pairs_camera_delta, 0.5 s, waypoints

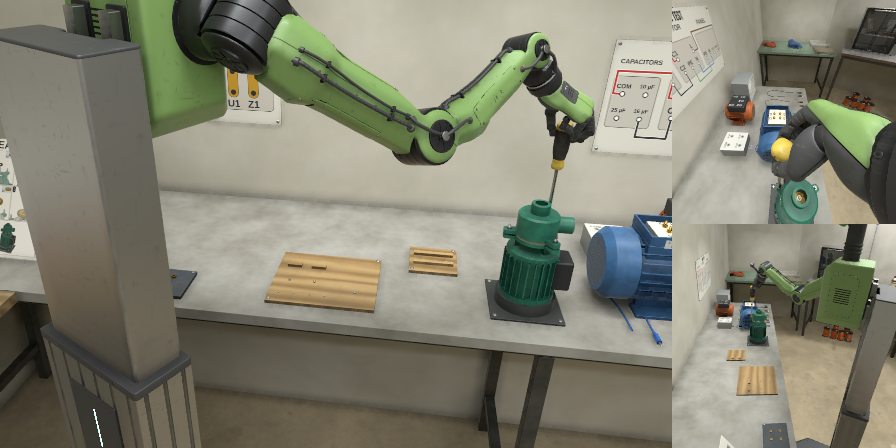R 472 -187 1213, 12 57 81, 91 26 -32, 23, tips 14 25 124, 24 63 125, 6 63 124, -10 43 56. Base. Camera 767, 2 -89 -46

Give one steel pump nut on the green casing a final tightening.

position x=+0 y=+0 z=+2 rotation rx=+4.8 ry=+4.0 rz=-0.4 grip=-15 thumb thumb_x=+3 thumb_y=+20 thumb_z=-6 index index_x=-2 index_y=-8 index_z=-3 middle middle_x=+0 middle_y=-8 middle_z=-2 ring ring_x=+0 ring_y=-1 ring_z=+1 | base forward=+0 left=+0 turn_left=+0.0
